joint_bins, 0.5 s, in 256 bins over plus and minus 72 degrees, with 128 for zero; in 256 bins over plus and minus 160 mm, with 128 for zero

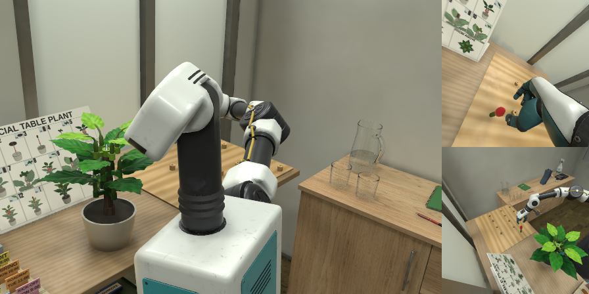R joints -31 105 43 -38 41 154, 441 -743 171, 0 0 -100, 86 -50 0, 23, tips 15 20 124, 15 73 125, 6 43 75, -10 40 66, -22 39 59. Torso joints 273. Base. Camera -237 531 823, 37 -84 -40, -90 -43 6

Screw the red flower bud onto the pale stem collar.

122 128 129 135 123 124 61 128 128 128 128 128 128 128 128 128 128 128 128 128 128 128 128 128 128 128
